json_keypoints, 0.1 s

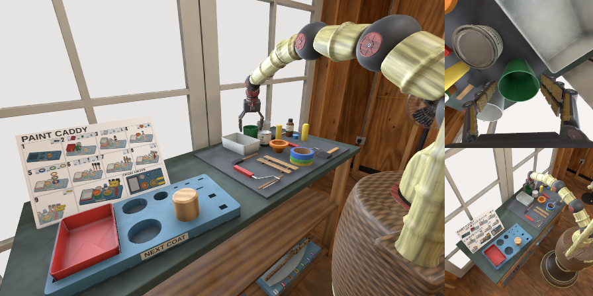R 912 48 931, 25 -8 -96, 31 95 0, 102. Base. Camera -153 516 1278, 89 -24 -38, -27 -96 -4
{"arm": {"points": [881.9, 58.1, 1046.7, 893.1, -9.5, 930.9, 931.2, 106.3, 931.2]}, "base": [0.0, 0.0, 0.000]}

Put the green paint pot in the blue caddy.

{"arm": {"points": [881.7, 57.9, 1047.0, 895.2, -2.9, 931.1, 928.9, 99.6, 931.5]}}
